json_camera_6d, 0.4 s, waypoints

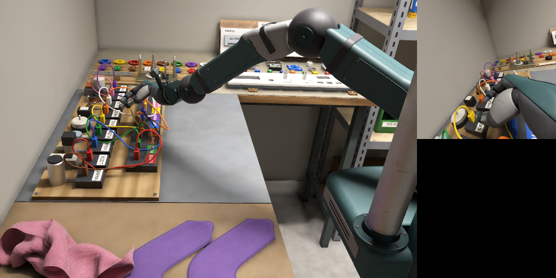R -245 -106 1179, -89 44 13, -11 -49 86, 14, tips 15 27 125, 15 67 126, 6 44 74. Base. Camera 608, 6 -87 -49
{"arm": {"position": [-0.245, -0.106, 1.179], "rotation": [-0.446, -0.752, -0.486, -0.114, -0.491, 0.864], "gripper": 0.014, "thumb": [0.015, 0.027, 0.125], "index": [0.015, 0.067, 0.126], "middle": [0.006, 0.044, 0.074]}, "base": [0.000, 0.000, 0.000]}

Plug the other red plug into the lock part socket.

{"arm": {"position": [-0.306, -0.081, 1.194], "rotation": [-0.443, -0.739, -0.508, -0.154, -0.495, 0.855], "gripper": 0.014, "thumb": [0.015, 0.027, 0.125], "index": [0.015, 0.067, 0.126], "middle": [0.006, 0.044, 0.074]}, "base": [0.000, 0.000, 0.000]}
